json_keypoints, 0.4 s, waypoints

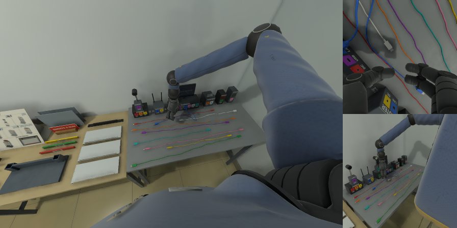R 716 -162 867, -1 0 -100, -78 63 0, 22, tips 0 -23 159, 15 21 160, -15 22 160. Base. Head -12 50. Camera 133 -22 1616, 62 -13 -77, -21 -98 0
{"arm": {"points": [716.7, -161.7, 986.8, 732.3, -175.1, 866.7, 699.7, -148.8, 866.8], "thumb": [0.0, -22.8, 158.6], "index": [15.2, 21.5, 160.1], "middle": [-15.2, 21.8, 160.1]}, "base": [0.0, 0.0, 0.000], "head": [-0.210, 0.874]}

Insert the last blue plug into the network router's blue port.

{"arm": {"points": [721.0, -69.9, 973.2, 741.0, -69.5, 853.1, 699.4, -65.1, 853.5], "thumb": [0.0, -23.4, 158.4], "index": [15.2, 21.7, 159.6], "middle": [-15.2, 21.6, 160.1]}, "base": [-0.1, 0.0, 0.000]}
